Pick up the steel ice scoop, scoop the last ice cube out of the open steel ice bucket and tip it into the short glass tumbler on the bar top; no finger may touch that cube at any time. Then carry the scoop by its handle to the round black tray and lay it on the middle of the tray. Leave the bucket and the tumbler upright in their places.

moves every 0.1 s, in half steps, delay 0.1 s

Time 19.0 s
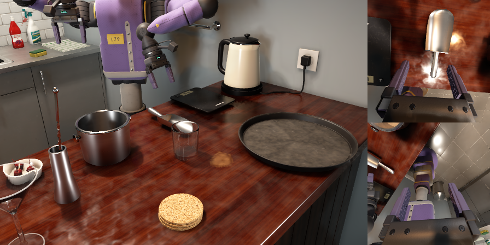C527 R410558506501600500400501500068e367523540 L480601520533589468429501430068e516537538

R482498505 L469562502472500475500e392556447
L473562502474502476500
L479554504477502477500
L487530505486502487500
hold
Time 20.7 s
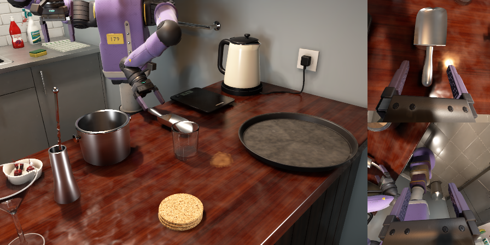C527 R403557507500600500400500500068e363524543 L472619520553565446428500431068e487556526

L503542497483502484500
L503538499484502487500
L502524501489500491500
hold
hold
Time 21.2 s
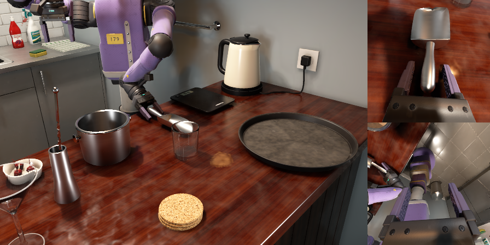C527 R403557507500600500400500500068e363524543 L473629518560550438428500431049e479567528

hold
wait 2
L503498503500500500460
L503498503500500500460
L501498503500500500460
L501500503500500500461
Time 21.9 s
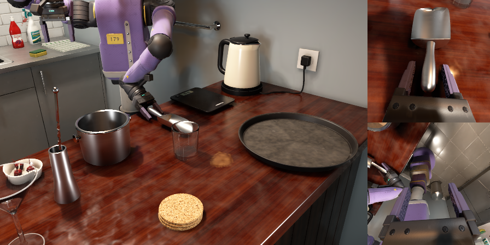C527 R403557507500600500400500500068e363524543 L473629519560550438428500431039e479567528

hold
hold
hold
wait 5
L503480488499502502500
L502446464499504502500
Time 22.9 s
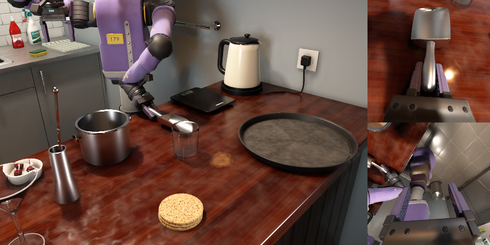C527 R403557507500600500400500500068e363524543 L473629519560550438428500431022e479567528

L498422449500508500500
L485414448502514501500
L472412453502522501500
Re504504495 L461416459502528501500e502418501
L454424465502532501500
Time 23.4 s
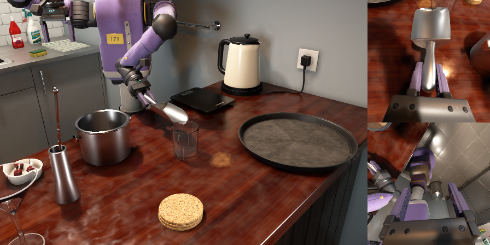C527 R403557507500600500400500500068e362524543 L469610506551553432420500440022e484548525

L451432472502534501500
L452444475504534502500
L456456477506534502500
L459466480506534502500
L462474482506534502500
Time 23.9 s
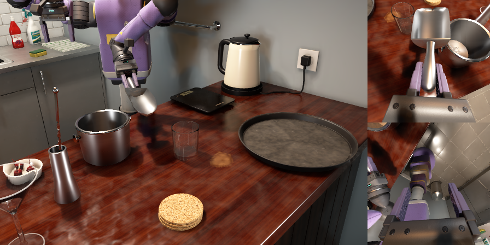C527 R403557507500600500400500500068e363525543 L455593498527557422405501468022e486531528

L466482483506534502500
L468490484506534502500
L470496485507534503500
L471500485508532501500
L480500491506524502500
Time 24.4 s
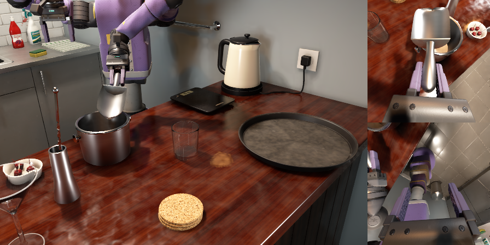C527 R403557507500600500400500500068e363525543 L445589493500563422400501501022e490526530

L493500497502512501500
hold
hold
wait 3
L503500503
hold
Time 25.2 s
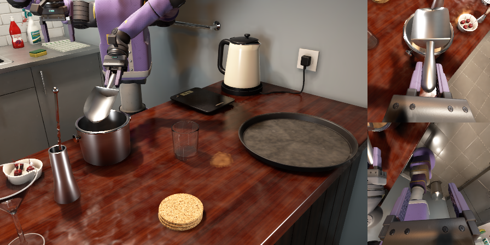C527 R403557507500600500400500500068e362525543 L442589491491565424401500512022e492526530

L501500503
hold
hold
L503476508513500499500
L503454512528500497500
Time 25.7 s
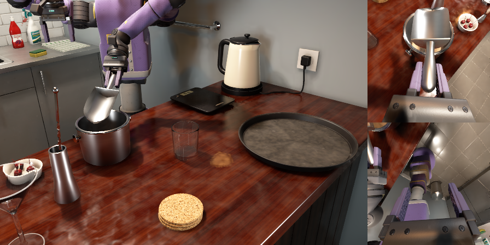C527 R403557507500600500400500500068e362525543 L442589491491566425401500512022e492526530

L504446515534500497500
L503446512534500497500
L501452509534500497500
L499462506534500497500
L500470504534500497500
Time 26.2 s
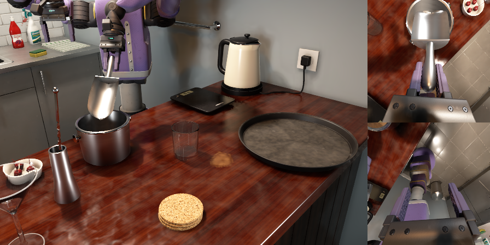C527 R403557507500600500400500500068e362525543 L443576493494587451401500512022e495516536

L501476503534500497500
L503484499532500496500
L502490494532500496500
L500498489532500496500
L498508484531500498500
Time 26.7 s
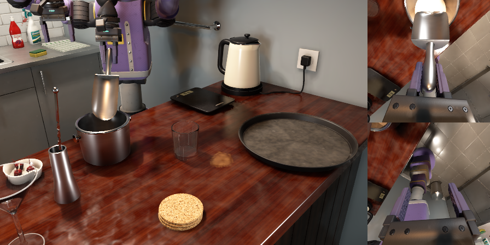C527 R403557507500600500400500500068e362525543 L442571492497598482401499512022e491518534

L500528476529500497500
L498546473525500498500
L498548480516500498500e447548481
L500542489507500499500e462536488
L504532495e480528491
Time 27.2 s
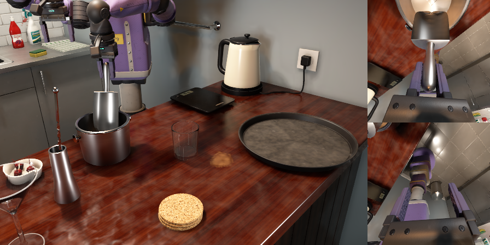C527 R403557507500600500400500500068e362524543 L441581485499600506401498512022e478530528

L505526498e487526494
L503518493496498500500e481520494
L503514488
L503516493
L503520503
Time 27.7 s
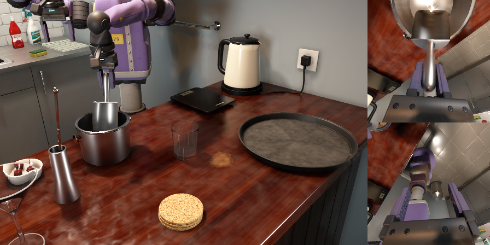C527 R403557507500600500400500500068e362524543 L441587482499600504401498511022e475535527

L503512508
L504504506500500500500
hold
hold
L501520477478500501500
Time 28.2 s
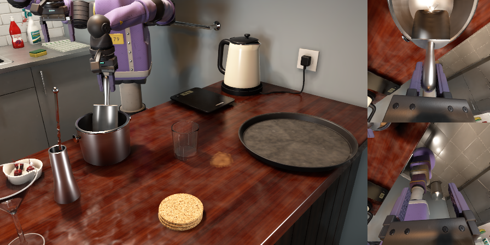C527 R403557507500600500400500500068e363525543 L441589482499600504401498511022e474537526

L500532454457500503500
L501522468468500504500
R503498503
hold
hold
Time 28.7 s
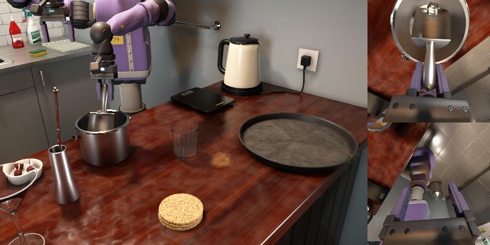C527 R403557507500600500400500500068e363525543 L440594475497599484401499512022e477537526

hold
hold
L504496506
L506496507
hold
hold
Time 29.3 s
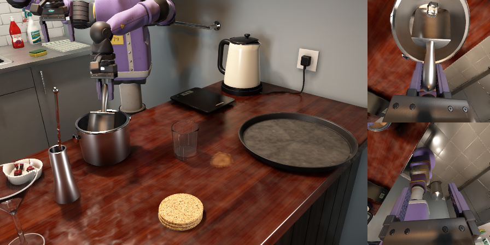C527 R403557507500600500400500500068e362525543 L440594475497599484401499512022e478536526

L502498505
L502498505497500501500
L504500515491500501500
L507502525482500501500e526476505
L507502529480500502500e525468508
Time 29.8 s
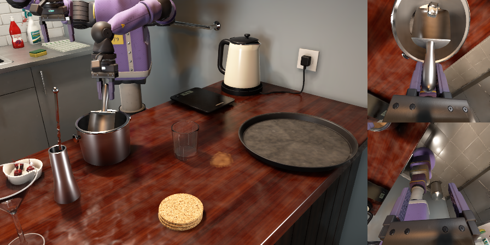C527 R403557507500600500400500500068e362525543 L441594477497598479401499512022e480535526

L506500527480500502500e520474509
L505500524480500502500
L503498523480500502500
L504498521480500502500e517494505
L505500519480500502500e519504502
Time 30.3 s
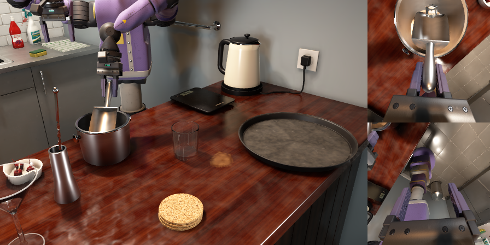C527 R403557507500600500400500500068e362524543 L442594483495591460401500512022e486526529

L505500519480500502500e515506500
L503500519480500502500e515508500
L502502516480500502500e512512498
L503504514480500502500
L503506512480500502500
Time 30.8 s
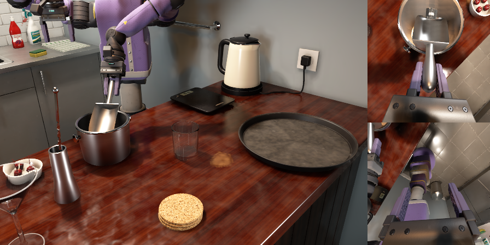C527 R403557507500600500400500500068e362525543 L442595487493581442401500512022e491527530

L503508512481500503500
L503508512481500503500
L502508512480500502500
L502508510480500502500
L503508508481500503500
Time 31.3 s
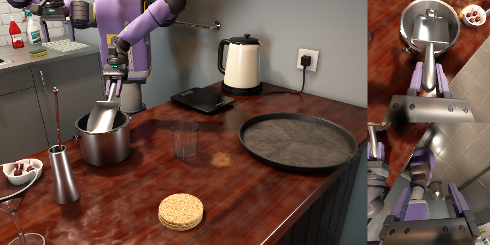C527 R403557507500600500400500500068e362525543 L442597489491568427401500512022e492531529

L501508507481500503500e503530493
L501508507480500500500e501540492
L502506505480500502500e501538494
L502502505480500502500e506540496
L501490503480500502500
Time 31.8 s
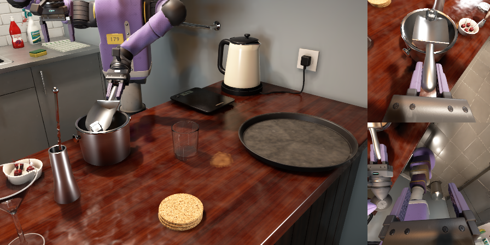C527 R403557507500600500400500500068e362524543 L442599490490552415401500512022e492540527

L502476501480500502500e507516499
L502480501487500501500
L503492503
hold
hold
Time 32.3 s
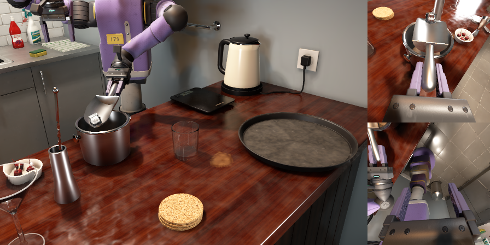C527 R403557507500600500400500500068e362525543 L442596490489542410401500512022e493544527

hold
hold
L502498501
L501498498
L500498500
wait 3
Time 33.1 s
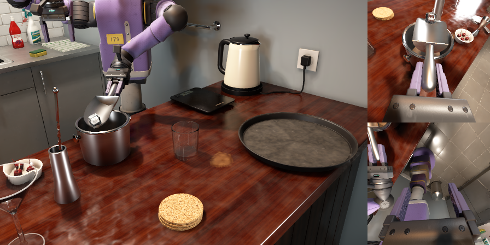C527 R403557507500600500400500500068e362525543 L442596489489542410401500512022e493544526

L503496503496500500500
L502496505
L502494505493500501500
L502490505488498502500
L501488507488498502500
L503490508488498502500
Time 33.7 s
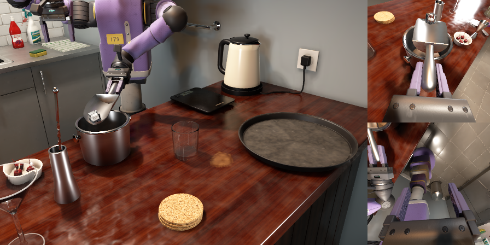C527 R403557507500600500400500500068e362525543 L442595490490537408401500511022e492545526

L503490508488500502500
L501490507488500502500
L502492505491498501500
hold
L501496503497500501500
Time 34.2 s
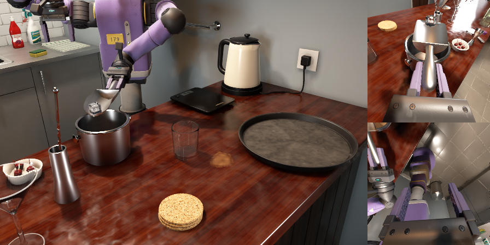C527 R403557507500600500400500500068e362525543 L442592491490528405401500510022e491546526

hold
L503498503498500499500
hold
hold
Le522530505
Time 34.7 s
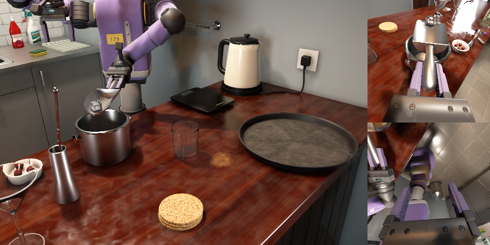C527 R403557507500600500400500500068e362525543 L443592491491527404400500510022e491546526

L501498503e545562513
Le546574520
Le537574525
Le530576531
Le524574534
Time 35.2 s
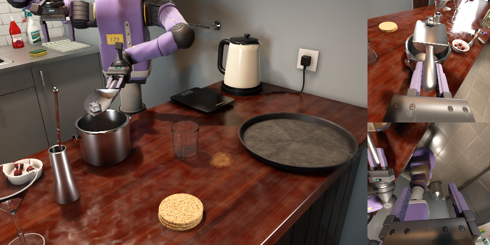C527 R403557507500600500400500500068e362525543 L442592491491528404400500510022e499561530

Le516572538
Le509570541
Le501568544
Le495566548
Le487564551
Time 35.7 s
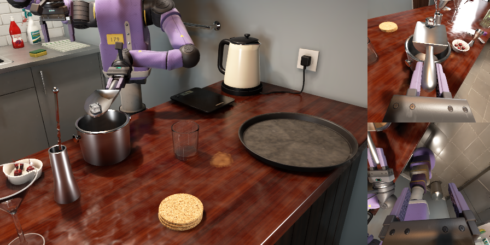C527 R403557507500600500400500500068e362525543 L442592491490528404401500510022e503581540

Le480562552
Le472558555
Le464554558
Le457550560
L505498504e462536547
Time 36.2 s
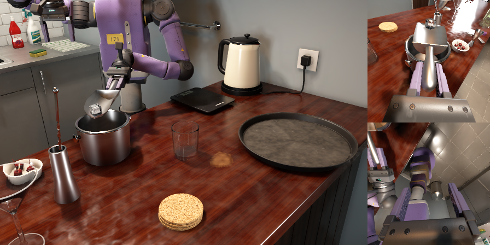C527 R403557507500600500400500500068e363525543 L442592491490528404401500510022e497597556

L509498504497496501500e481516524
L515498506497494501500e496504509
L520500509500492500500
L528500512500490500500
L535500515497488501500
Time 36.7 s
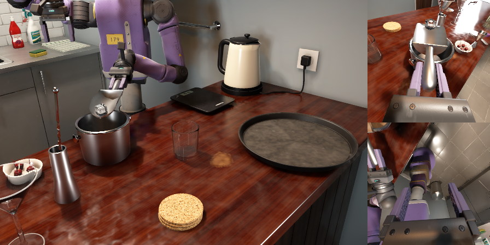C527 R403557507500600500400500500068e363525543 L445592492494527404400500506022e492603564

L540502517497486501500
L543502516498484499500
L547502518498482499500
L549502519498480499500
L550504520498480499500
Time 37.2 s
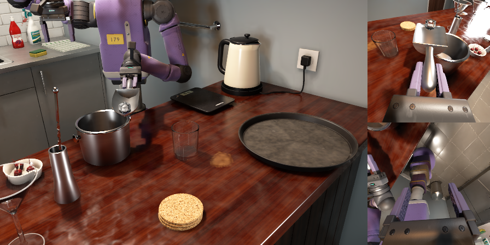C527 R403557507500600500400500500068e363525543 L456593496507526404400500492022e496603569

L550504520498480499500
L550502520498480499500
L548502521498482499500
L544502519497482501500
L541502516497484501500
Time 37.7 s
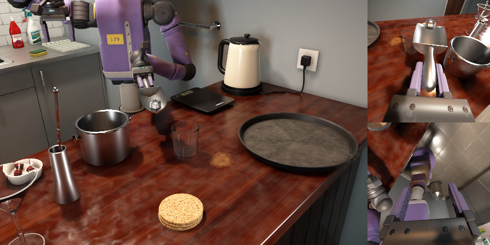C527 R403557507500600500400500500068e363525543 L469594501525525406403501475022e501603575

L535500515498486499500
L531502513498488499500
L524500510498490499500
L514500508498494499500
L508500506
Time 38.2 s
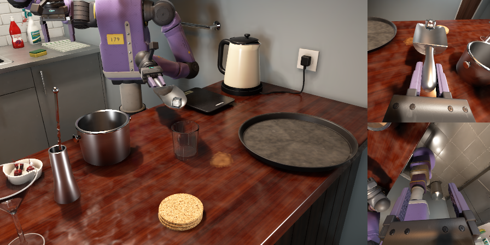C527 R403557507500600500400500500068e363525543 L479595504536524410407500463022e504603578

hold
hold
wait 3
L498498504
hold
L499498502
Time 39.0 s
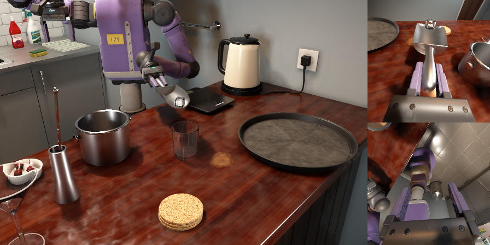C527 R403557507500600500400500500068e363525543 L480595504537524410408500462022e504602579

hold
hold
hold
L499498502e517486470
Le538470447
L501498503e541462439
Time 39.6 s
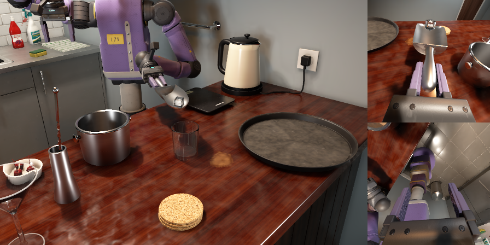C527 R403557507500600500400500500068e363525543 L479595504537524410408500462022e506601577

Le534458441
Le529456443
Le522456444
Le517456446
Le511454448
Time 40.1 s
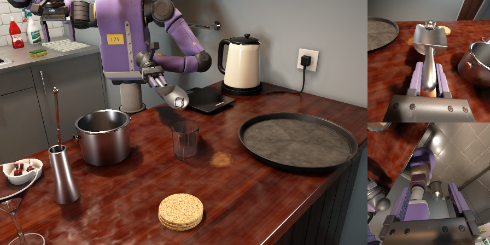C527 R403557507500600500400500500068e363525543 L479595504537524410408500462022e515590562

Le506454450
Le503454453
L500496500504498502500e500456459
L500490496514498504500e499468471
L501484492521498507500
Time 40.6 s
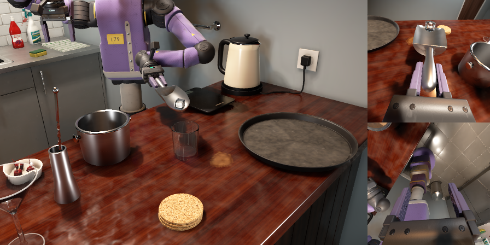C527 R403557507500600500400500500068e363525543 L479595504538527411408500461022e517578549

L505476489526498511500
L506468487529498513500
L506464485531500513500
L508460482531500513500
L509456480531500513500
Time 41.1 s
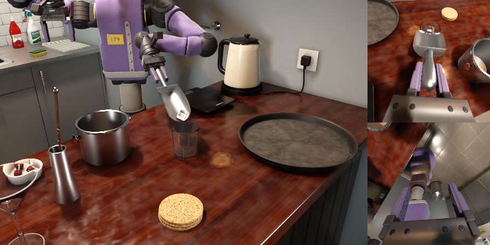C527 R403557507500600500400500500068e363525543 L481588499535554423408501460022e519571546

L510454478531500513500e505450483
L511454474531500513500e505438483
L514454473533500514500e504438486
L514458473531500513500e497442486
L510466476525500513500e491452485
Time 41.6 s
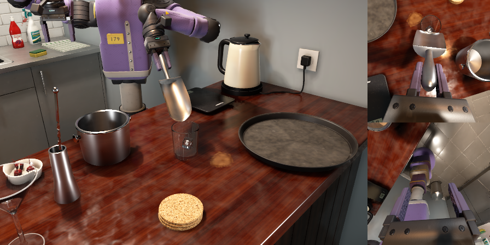C527 R403557507500600500400500500068e362524543 L484576491526580445408502460022e520557541

L505478489512502507500e496474494
hold
L500498504
L498500504500500500500
L499500502
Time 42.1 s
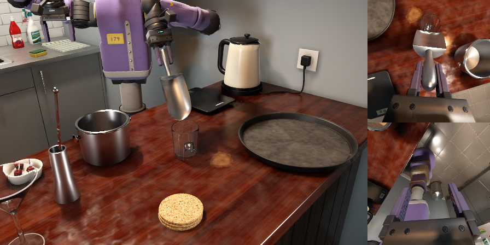C527 R403557507500600500400500500068e362524543 L485572489522585452408501461022e520550540

hold
hold
hold
L502480501501498498500e492486492
L507462499e494468493
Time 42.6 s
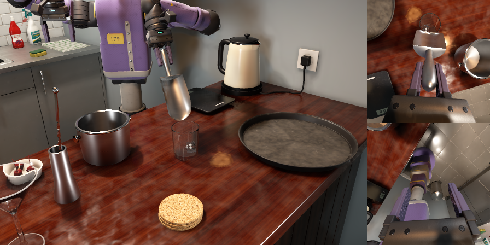C527 R403557507500600500400500500068e362524543 L485572489522585453408501461022e520550540

Re505498498 L532456496496498498500e510460511
L561458496491494496500e524470526
L583480499488492493500e532490536
L593506501488490493500
L596518500488490493500
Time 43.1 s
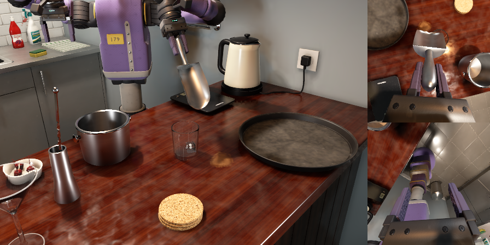C527 R403557507500600500400500500068e362524543 L500564487527581449410502456022e525543546

L591524500487490490500
L591528500487490490500
L590528499489490491500
L589530501489490491500
L589532501486490492500
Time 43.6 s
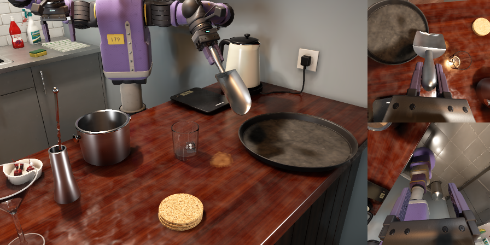C527 R403557507500600500400500500068e363524543 L526572485538573443415503448022e534548560

L588534499486490492500
L588534499487490490500
L586534498487490490500
L586536498487490490500
L584540497487490490500
